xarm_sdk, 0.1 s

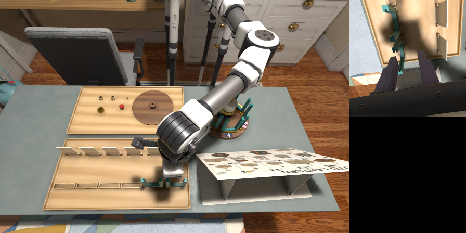R 842 -272 979, 1 -9 -100, -100 6 -1, 33. Base. Camera 984 -285 1509, -50 9 -86, 14 99 2
arm.set_servo_cartesian([842.2, -271.8, 979.5, -179.4, -5.0, -93.5])
arm.set_gripper_position(257)
base.move(0.0, 0.0, 0.0)

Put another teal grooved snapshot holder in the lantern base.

arm.set_servo_cartesian([864.6, -295.6, 961.4, -180.1, -2.5, -95.6])
base.move(0.1, 0.0, 0.0)
